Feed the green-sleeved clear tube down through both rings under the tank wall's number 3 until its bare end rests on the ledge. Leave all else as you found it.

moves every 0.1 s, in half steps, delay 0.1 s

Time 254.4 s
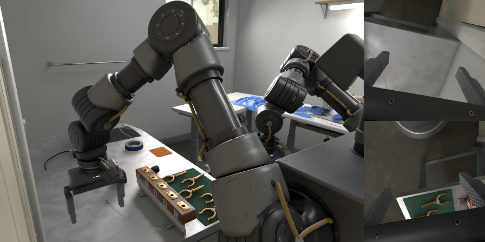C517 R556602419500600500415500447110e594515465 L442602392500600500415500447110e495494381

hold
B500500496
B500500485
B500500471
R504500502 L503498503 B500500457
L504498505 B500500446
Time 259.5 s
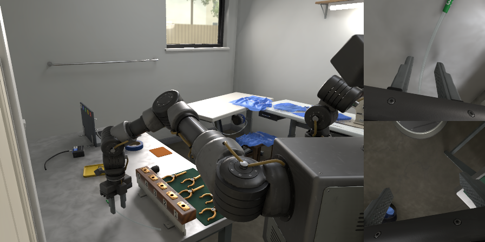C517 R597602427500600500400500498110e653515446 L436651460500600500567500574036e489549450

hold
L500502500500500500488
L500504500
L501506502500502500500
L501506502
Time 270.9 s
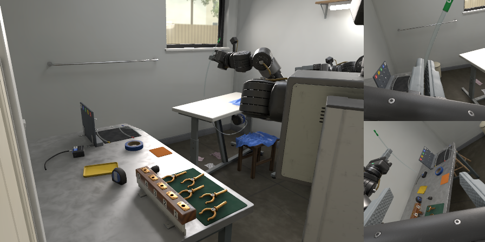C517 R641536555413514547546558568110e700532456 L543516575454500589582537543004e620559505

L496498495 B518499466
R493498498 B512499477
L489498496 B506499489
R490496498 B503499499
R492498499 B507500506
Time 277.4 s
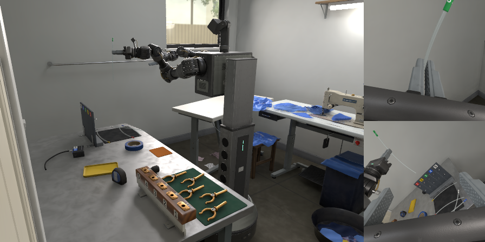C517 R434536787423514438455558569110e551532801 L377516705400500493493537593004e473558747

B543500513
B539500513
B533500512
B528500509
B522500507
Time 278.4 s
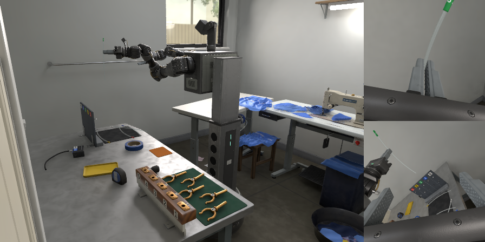C517 R416536798426514434452557566110e529532820 L364516713401499487488537592004e455558762

L496502498 B524501538
L488508502 B534502551
R487508500 L487508500 B541502559
B545502564
R500498497 B546503569
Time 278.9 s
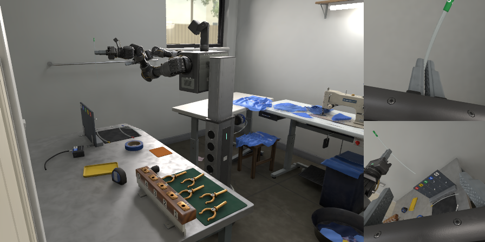C517 R386536782441514421440558555110e494532826 L352516688405500468471537588004e433558754

B545503568
B539502558
B533502548
B523501534
L510494502 B513501518
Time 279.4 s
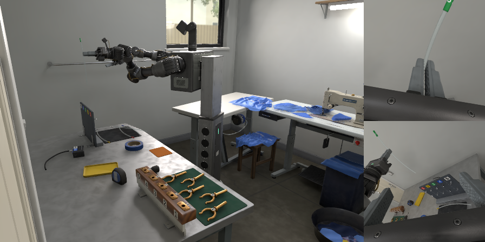C517 R360537759458514410430558542110e457532824 L346517660414500450453537580004e412558741

R512494505
L509494505
hold
hold
R494502499
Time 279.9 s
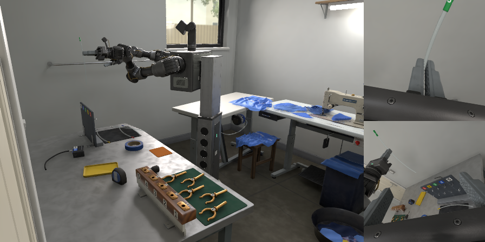C517 R360536759459514410429557541110e455532824 L347516659414500449452537580004e411558741

hold
hold
hold
hold
hold
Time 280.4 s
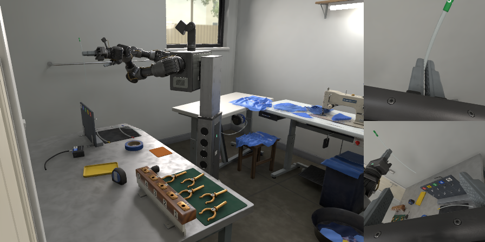C517 R360536758459514410429557541110e455532824 L347516659414500449452537580004e411558741

hold
L501518502
L505536503e508556485
L508562506e518596472
L508582506e532616470
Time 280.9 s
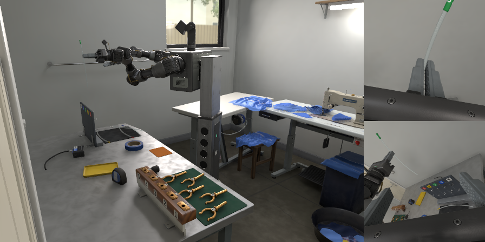C517 R360536758459514410429557541110e455532824 L348523660414500448452537579004e413569738

L505598506500498500500e554628471
L507604505e567630468
L508604506e576626460
L507598505e577612454
L501586502500498500500e568588456
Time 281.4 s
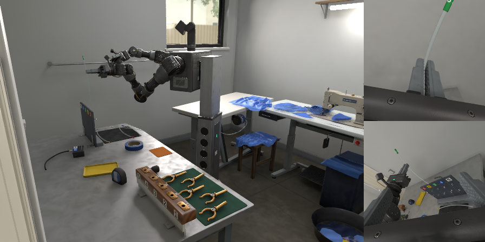C517 R360536758459514410429557541110e455532824 L349548661415500448451537579004e429600729

L497572500
L493554498
L492536496
L495518497
hold
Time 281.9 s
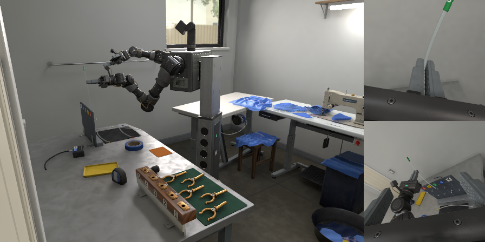C517 R360536758459514410429557541110e455532824 L348561661415500447451537579004e438611722

L500500500
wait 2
L499502498
L495506497
L495512497
L497516500
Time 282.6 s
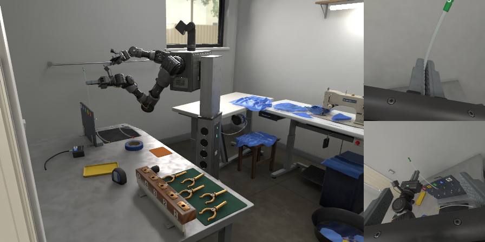C517 R360536758459514410429557541110e455532824 L347562660415500447451537579004e439612720

L500518500
L501520502
L498530501502498499500
L496540501
L493548498500500497500
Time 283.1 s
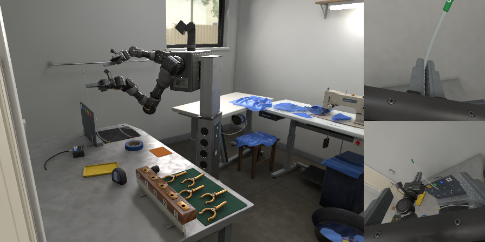C517 R360536758459514410429557541110e455532824 L347568661416501446450537578004e443615718

L493554498501502494500
L496548498
L499538498
L500520500
hold
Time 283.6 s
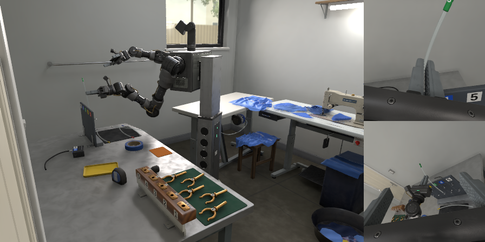C517 R360536758459514410429557541110e455532824 L345580660415503447452538579004e449619714

L500500500
hold
hold
L502506499
L502512499
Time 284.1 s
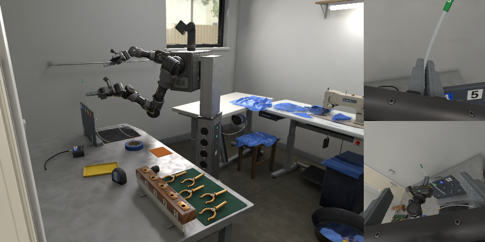C517 R360536758459514410429557541110e455532824 L345580660415503447452538579004e449620714

L503518497501500502500
L505522496504500502500
L508530494507498505500
L509538489508498506500
L511548488511500509500
